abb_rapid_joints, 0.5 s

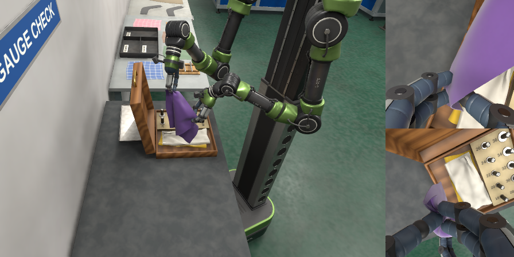R joints -10 9 131 24 -106 156, 465 -106 374, -1 -1 -100, -66 -75 1, 0, tips 0 -16 143, 12 -4 145, -12 -3 145. L joints -44 -17 126 12 -65 119, 384 -24 234, 51 3 -86, -4 -100 -6, 0, tips 0 6 146, 12 -4 148, -12 -3 147. Torso joints 841. Base. Camera 882 783 1015, -39 -64 -66, -88 46 7
T_ROB_R: MoveAbsJ [-10.5,9.4,131.0,24.4,-106.4,155.8], vmax, fine, tool0;
T_ROB_R: g_MoveTo 0.0;
T_ROB_R: Set_thumb [0.0,-16.4,143.4];
T_ROB_R: Set_index [11.5,-4.1,144.6];
T_ROB_R: Set_middle [-11.5,-3.5,144.8];
T_ROB_L: MoveAbsJ [-43.7,-16.6,126.1,12.2,-65.4,118.8], vmax, fine, tool0;
T_ROB_L: g_MoveTo 0.0;
T_ROB_L: Set_thumb [0.0,5.6,145.7];
T_ROB_L: Set_index [11.5,-4.4,147.6];
T_ROB_L: Set_middle [-11.5,-2.8,146.8];
Set_torso [840.9];
Set_base [0.0,0.0,0.0];

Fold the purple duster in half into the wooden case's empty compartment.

T_ROB_R: MoveAbsJ [-7.2,8.6,129.7,31.4,-107.7,147.8], vmax, fine, tool0;
T_ROB_R: Set_thumb [0.0,-0.6,136.9];
T_ROB_R: Set_index [11.5,-15.6,138.2];
T_ROB_R: Set_middle [-11.5,-16.2,137.7];
T_ROB_L: MoveAbsJ [-42.1,-12.4,129.0,20.7,-82.4,121.1], vmax, fine, tool0;
T_ROB_L: Set_thumb [0.0,-17.3,132.4];
T_ROB_L: Set_index [11.5,15.7,137.0];
T_ROB_L: Set_middle [-11.5,15.3,137.5];
